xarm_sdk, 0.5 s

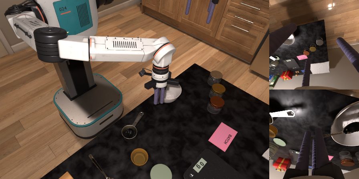R 723 20 91, 16 -13 -98, -84 51 -20, 15. L 632 385 340, 0 0 -100, 0 100 0, 116. Camera 1046 -423 759, -49 46 -74, 68 73 0
right.set_servo_cartesian([723.3, 20.1, 91.5, -168.5, -1.6, -121.6])
right.set_gripper_position(112)
left.set_servo_cartesian([631.6, 385.5, 340.3, -180.0, -0.1, 180.0])
left.set_gripper_position(850)

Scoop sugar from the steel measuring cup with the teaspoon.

right.set_servo_cartesian([723.5, 38.8, 110.2, -149.4, -11.7, -123.7])
right.set_gripper_position(70)
left.set_servo_cartesian([631.5, 385.2, 340.3, -180.0, 0.0, 180.0])
